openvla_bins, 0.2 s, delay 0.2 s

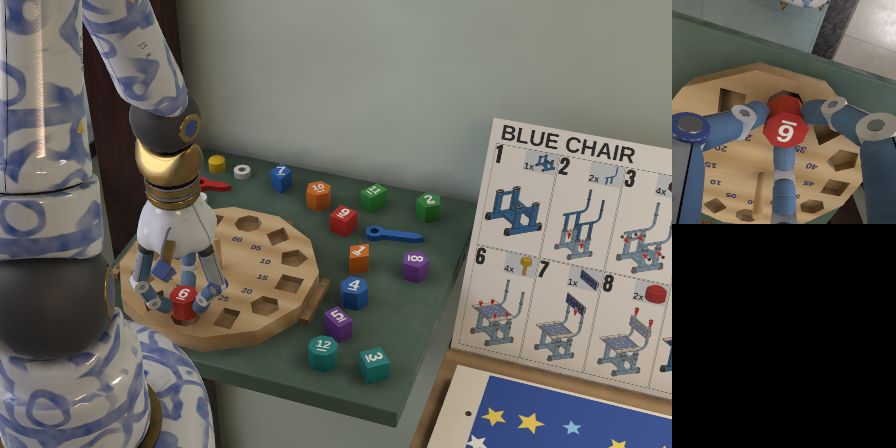R -180 85 1315, 0 78 62, -84 -34 42, 29, tips 0 -22 146, 20 12 146, -20 12 146. Base. Camera 935, 0 -79 -62

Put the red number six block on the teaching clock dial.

128 131 131 128 128 128 26 128 128 128 128 128 128 128 128 128 128 128 128
